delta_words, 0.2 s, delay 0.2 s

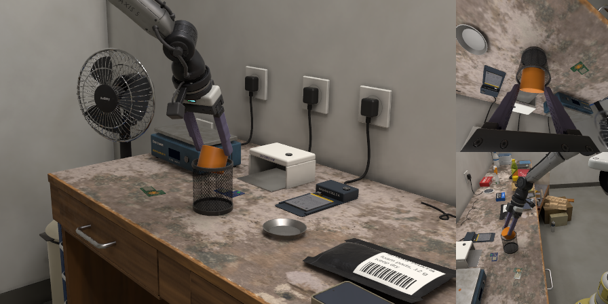R -29 318 1146, 22 89 40, -88 0 48, 54. Camera 448, 0 28 96, 100 0 0

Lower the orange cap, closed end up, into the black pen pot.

R left 4 up 27 near 8 tipaway 12 tipright 7 close 3
